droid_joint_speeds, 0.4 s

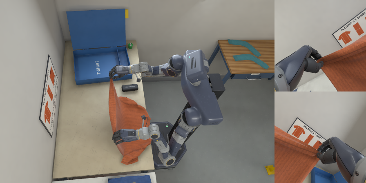R joints 42 45 -48 126 11 -80 28, 534 -195 1198, 62 0 -79, 79 1 62, 0, tips 18 45 122, 21 62 126, 3 60 126, -12 53 122, -28 55 109. L joints 48 40 -39 125 21 -77 16, 532 254 1197, 61 0 -79, -79 0 -61, 0, tips 16 -45 121, 20 -61 126, 4 -59 125, -12 -55 122, -28 -57 110. Torso joints 648. Base. Camera 576 714 2462, -14 -52 -84, -99 11 10

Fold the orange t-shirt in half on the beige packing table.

[0.02, -0.05, -0.02, 0.13, -0.02, -0.09, 0.00, 1.00, 0.000, 0.000, 0.000, 0.000, 0.000, 0.000, 0.000, 0.000, 0.000, 0.000, 0.000, 0.000, 0.000, 0.000, 0.000, 0.08, -0.06, 0.00, 0.12, 0.04, -0.06, -0.02, 1.00, 0.000, 0.000, 0.000, 0.000, 0.000, 0.000, 0.000, 0.000, 0.000, 0.000, 0.000, 0.000, 0.000, 0.000, 0.000, 0.003, 0.037, -0.002, 0.000]
